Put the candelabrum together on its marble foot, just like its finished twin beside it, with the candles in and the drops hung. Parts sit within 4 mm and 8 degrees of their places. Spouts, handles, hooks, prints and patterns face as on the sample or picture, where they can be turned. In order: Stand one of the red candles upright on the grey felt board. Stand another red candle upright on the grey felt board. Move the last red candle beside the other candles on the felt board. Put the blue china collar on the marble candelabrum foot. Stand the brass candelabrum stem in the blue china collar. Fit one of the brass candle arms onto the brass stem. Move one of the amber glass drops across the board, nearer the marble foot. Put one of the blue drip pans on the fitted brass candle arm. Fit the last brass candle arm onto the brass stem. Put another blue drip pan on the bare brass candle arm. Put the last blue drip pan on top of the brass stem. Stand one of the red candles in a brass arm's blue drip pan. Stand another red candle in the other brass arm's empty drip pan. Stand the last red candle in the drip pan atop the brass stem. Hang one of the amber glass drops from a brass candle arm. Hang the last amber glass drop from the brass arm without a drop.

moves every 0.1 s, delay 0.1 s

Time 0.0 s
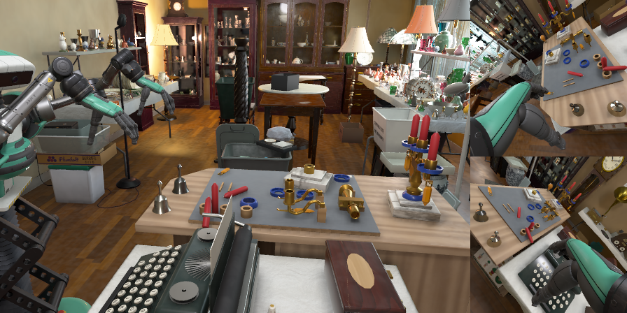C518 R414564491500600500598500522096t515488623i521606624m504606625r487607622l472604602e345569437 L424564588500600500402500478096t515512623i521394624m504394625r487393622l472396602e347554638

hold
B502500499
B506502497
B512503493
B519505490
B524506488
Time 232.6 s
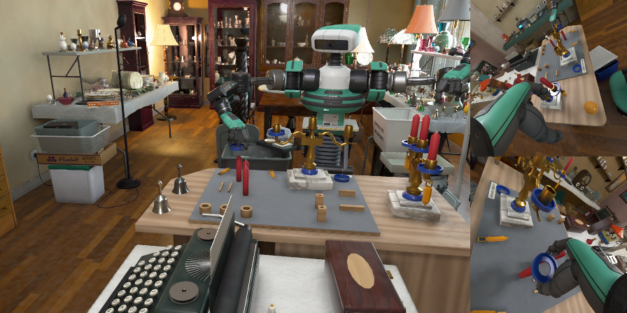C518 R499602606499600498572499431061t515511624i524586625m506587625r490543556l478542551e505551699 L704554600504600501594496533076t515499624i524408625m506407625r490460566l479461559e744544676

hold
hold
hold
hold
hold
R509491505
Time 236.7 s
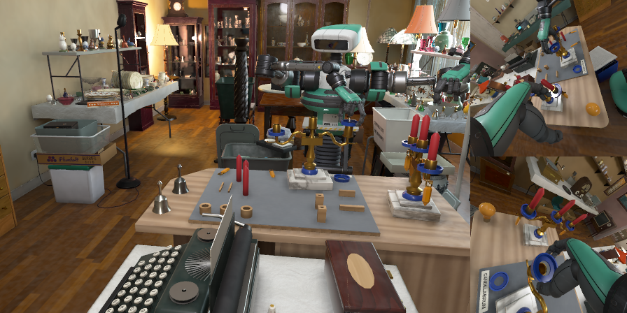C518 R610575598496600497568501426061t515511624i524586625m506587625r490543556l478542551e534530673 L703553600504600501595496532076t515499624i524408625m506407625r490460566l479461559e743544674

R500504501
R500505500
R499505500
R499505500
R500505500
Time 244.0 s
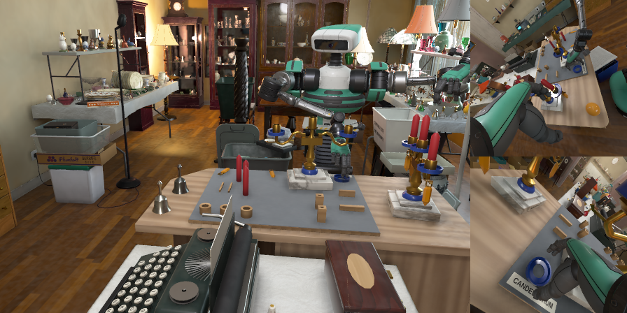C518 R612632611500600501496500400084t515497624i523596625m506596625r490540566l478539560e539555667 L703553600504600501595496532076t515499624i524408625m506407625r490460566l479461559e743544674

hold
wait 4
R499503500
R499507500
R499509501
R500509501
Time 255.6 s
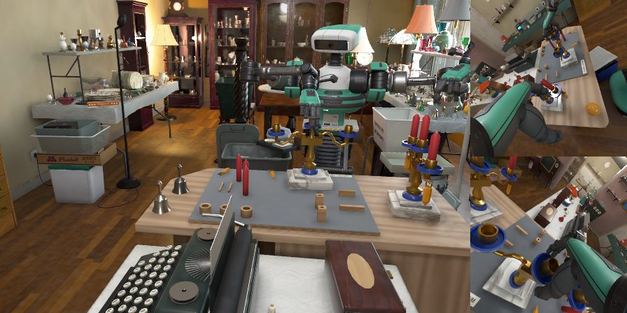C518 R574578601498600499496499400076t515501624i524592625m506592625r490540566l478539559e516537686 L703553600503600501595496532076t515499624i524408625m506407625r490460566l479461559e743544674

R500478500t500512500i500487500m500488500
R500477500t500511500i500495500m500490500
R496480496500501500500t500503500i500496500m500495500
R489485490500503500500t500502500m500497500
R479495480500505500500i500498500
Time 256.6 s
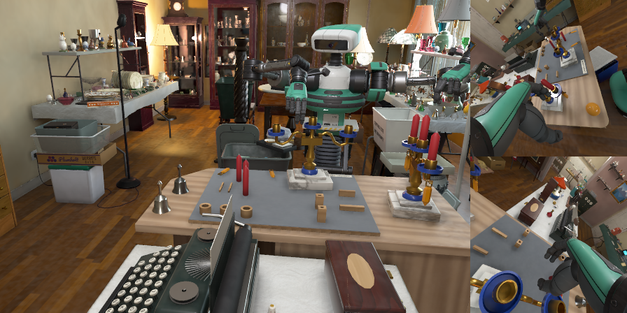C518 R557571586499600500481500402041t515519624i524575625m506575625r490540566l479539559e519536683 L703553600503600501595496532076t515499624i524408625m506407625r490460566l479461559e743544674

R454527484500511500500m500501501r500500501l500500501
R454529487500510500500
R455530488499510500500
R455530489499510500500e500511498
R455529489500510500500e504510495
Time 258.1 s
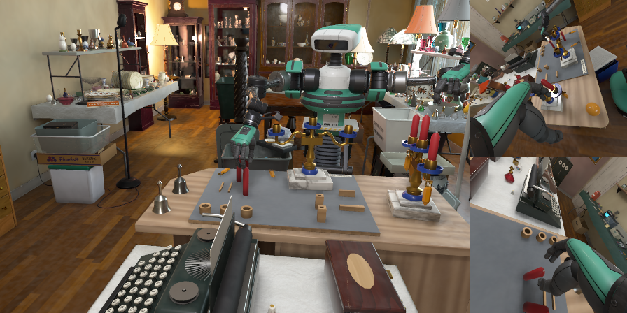C518 R508609571500600500446500416043t515518624i524576625m506575626r490540566l478539560e524553677 L703553600503600501595496532076t515499624i524408625m506407625r490460566l479461559e743544674

R499520502
R499521501500501500500
R500520500
R500517500
R500509500
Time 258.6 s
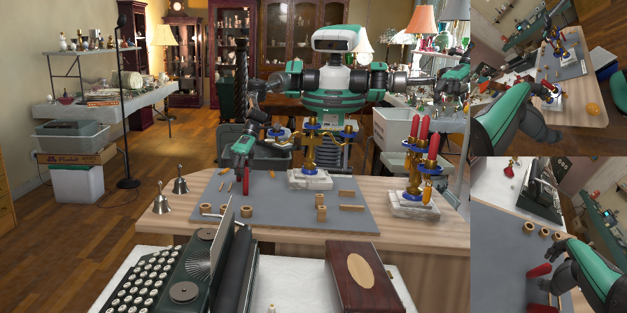C518 R507619572500600500446499416043t515518624i524576625m506575626r490540566l478539560e524558677 L703553600504600501595496532076t515499624i524408625m506407625r490460566l479461559e743544674

R500503501
hold
hold
Rt500503500i500498500m500497500
Rt500505500i500496500m500495500
Rt500505500m500494500
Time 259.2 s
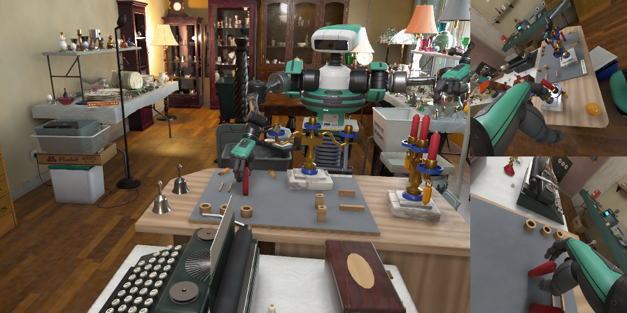C518 R507621572500600500445499416042t515518624i524575625m506575626r490540566l478539560e524559677 L703553600503600501595496532076t515499624i524408625m506407625r490460566l479461559e743544674

Rt500504500i500496500m500494500
Rt500504500i500496500m500494500
Rt500504500i500496500m500494499
Rt500504500i500496500m500494499
Rt500504500i500496500m500495500
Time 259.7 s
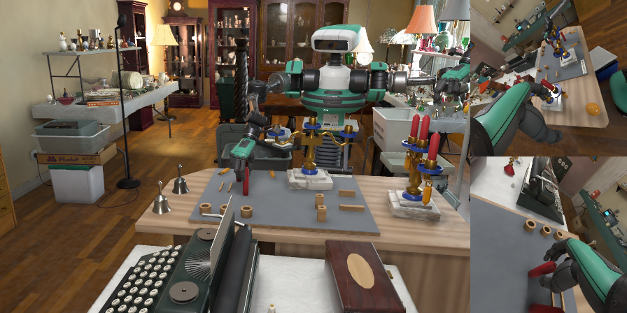C518 R507621572499600500445499416027t515525624i524568625m506565625r490540566l478539560e524559677 L703553600503600501595496532076t515499624i524408625m506407625r490460566l479461559e743544674

Rt500504500i500496500m500496500
Rt500504500i500496500m500496500
Rt499500500i500496500m500498500
Ri500496500m500501500
Rt500507499i500499500m500498499
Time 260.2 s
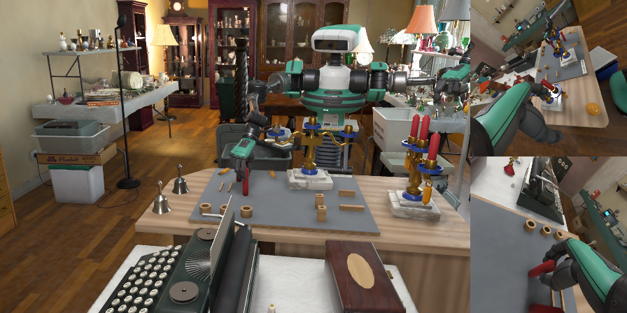C518 R507621572499600500445499416018t515528625i524563625m506559625r490540566l478539560e524559677 L703553600503600501595496532076t515499624i524408625m506407625r490460566l479461559e743544674

Rt502516496i499497499m500494498r500500497l500500498
Rt502517495i499496498m500493497l501500497
Ri499493498r500500497
Ri499491498m499491497r500500497l501501497
Rt501514496r500500497
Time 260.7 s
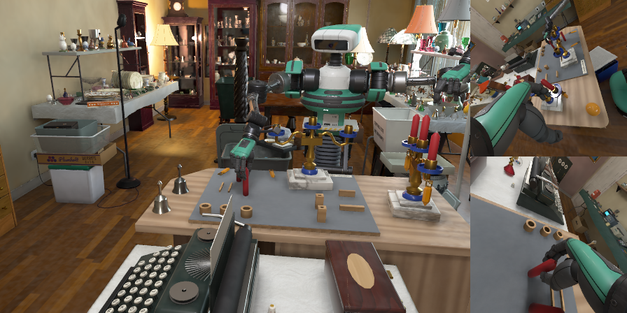C518 R507621572499600500445499416015t516532624i524563625m507559625r490540563l479539557e524559677 L703553600503600501595496532076t515499624i524408625m506407625r490460566l479461559e743544674

Ri498491497r500500497l500500498
R500498500t501516495i498492497r500500497l500500498
R500491500t501515496m500493497l500500498
R500482500i499493498r500501497l500501498
R500478501e496487502
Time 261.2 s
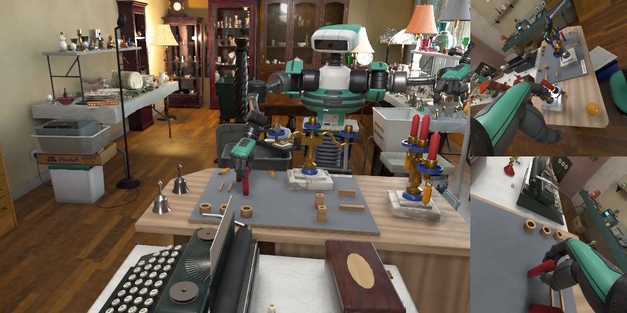C518 R507620572500600499446499416015t515531624i524562625m506558626r490540559l479540554e524558677 L703553600503600501595496532076t515499624i524408625m506407625r490460566l479461559e743544674

R501477501
R505475501500499500500r499501499l500501498
R511473502500498500500
R525471504500496501500
R537469506500494501500r500502499
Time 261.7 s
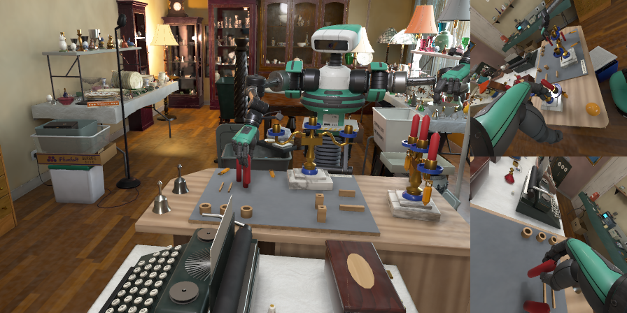C518 R509607572499600499447499415015t515531625i524562625m506558626r490542556l478542551e522552678 L703553600503600501595496532076t515499624i524408625m506407625r490460566l479461559e743544674

R543467507500493500500t502516495i498492497m500493496
R545467507500493500500t502518494i498491497m500492496e499482503
R544468507500494500500t502520493i498490496m500491495
R544467506501494500500t501521493
R545468506501493500500
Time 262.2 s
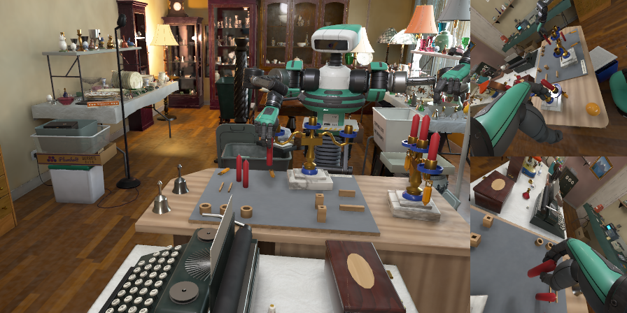C518 R532589576498600498457498410014t516531624i524562625m507558625r490543556l478542550e520543681 L703553600503600501595496532076t515499624i524408625m506407625r490460566l479461559e743544674

R545467507500493500500m499490496
R544467507500493500500e510484495
R545468507500493500500e513481494
R545469508500492500500
R546471510501491500500
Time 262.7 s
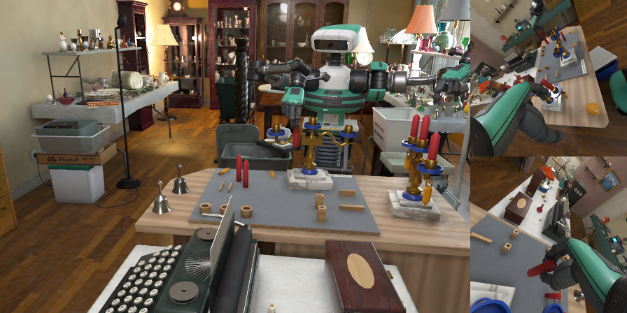C518 R557572579498600498469497405014t516531624i523562625m506558625r490543556l478542550e525535678 L703553600504600501595496532076t515499624i524408625m506407625r490460566l479461559e743544674

R547474512500490500500
R548477514500488500500
R548480517500486500500
R549484519500485500500e511489497
R549487521500484500500
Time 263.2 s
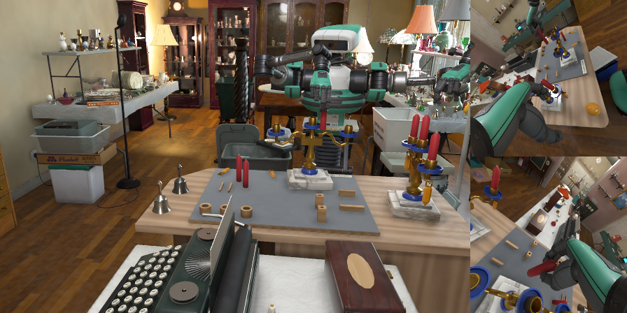C518 R583558586498600498490497401014t516531624i523562625m506558625r490543556l478542550e532529675 L703553600503600501595496532076t515499624i524408625m506407625r490460566l479461559e743544674

R548488522500484500500
R542492520500485500500
R535496516500488501500
R523504511500492500500
R511510506500496500500
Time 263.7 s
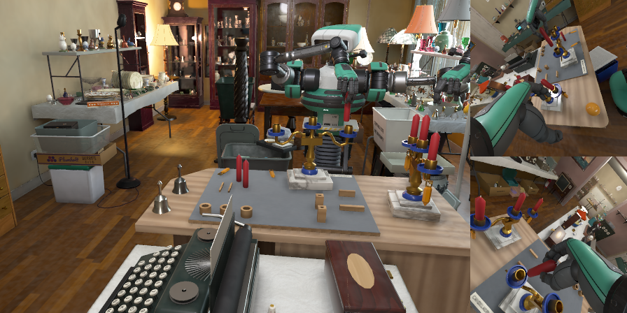C518 R607553596497600496518497402014t516531624i523562625m506558625r490543556l478542550e538526672 L703553600503600501595496532076t515499624i524408625m506407625r490460566l479461559e743544674

R503509502501498499500
hold
hold
hold
R501500500499500501500
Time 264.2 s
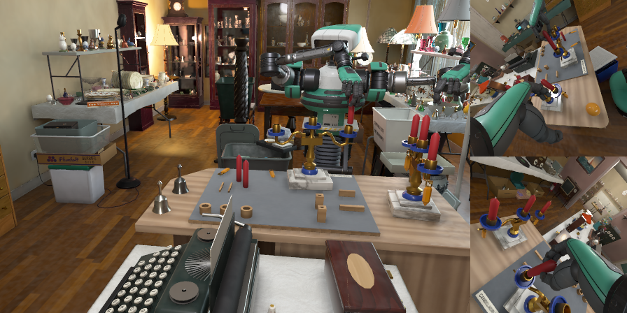C518 R610556598498600497522498402014t516531624i523562625m506558625r490543556l478542550e538528672 L703553600504600501595496532076t515499624i524408625m506407625r490460566l479461559e743544674

R501501501499500503500
R501503502499500504500
R501505501
R500505501500500502500
R500505501
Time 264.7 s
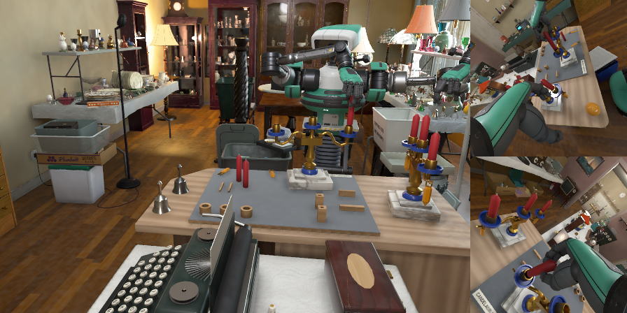C518 R610558598494600496522497402014t516531624i523562625m506558625r490543556l478542550e539527671 L703553600503600501595496532076t515499624i524408625m506407625r490460566l479461559e743544674

R501505500500500501500
R503505500500500501500e502498500
R504504500500500502500
R504504500500500502500
R504505500500500502500
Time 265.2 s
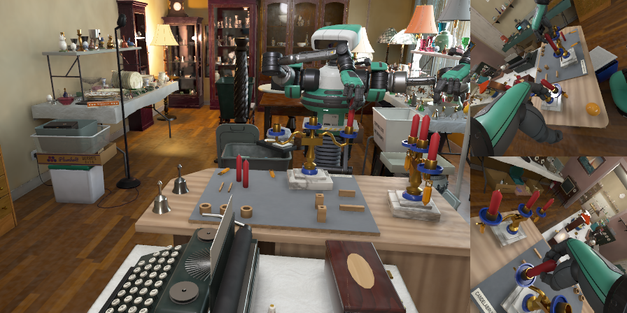C518 R611560598491599496522498402014t516531624i523562625m506558625r490543556l478542550e540527671 L703553600504600501595496532076t515499624i524408625m506407625r490460566l479461559e743544674

R503505500
R502505500500500501500
R501507500t500520493i499490497m499490494
R499509500
R498510500
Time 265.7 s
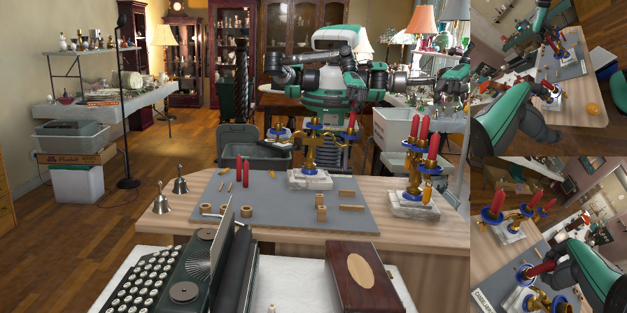C518 R613562598489599495522498403014t516531624i524562625m506558625r490543556l478542550e542527670 L703553600503600501595496532076t515499624i524408625m506407625r490460566l479461559e743544674

R498510500
R498511500501500499500
R497512499
R497512499501500499500
R497512500
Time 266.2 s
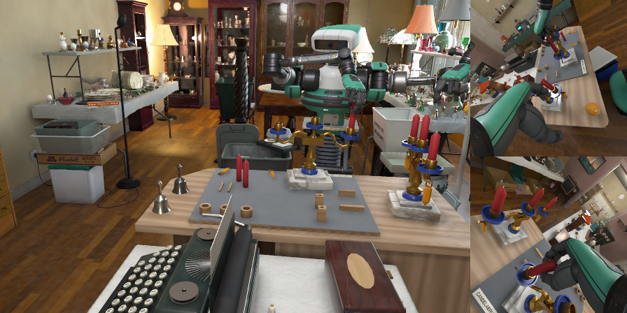C518 R613564599490599495522498403014t515531624i524562625m506558624r490543556l478542550e541528670 L703553600503600501595497532076t515499624i524408625m506407625r490460566l479461559e743544674

R500500499500500500500
hold
hold
hold
hold
